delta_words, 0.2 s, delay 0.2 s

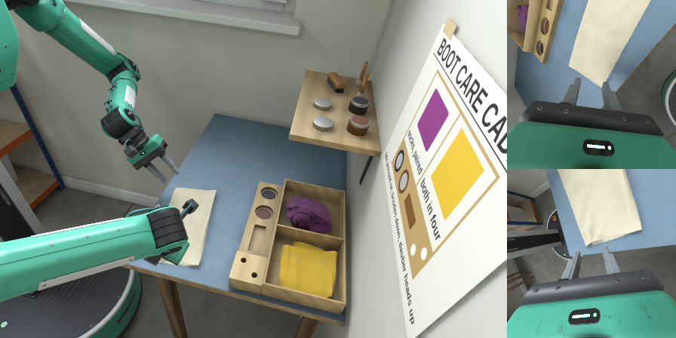R -187 650 413, -26 89 36, 89 37 -26, 42. L -218 648 683, 61 79 -12, -79 59 -15, 42. Base. Camera 731, 5 66 75, 100 -7 0

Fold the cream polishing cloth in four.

R right 21 up 3 away 18 tipnear 8 cw 10 L right 5 up 4 near 13 tipnear 7 ccw 10 tipleft 6 B500500500
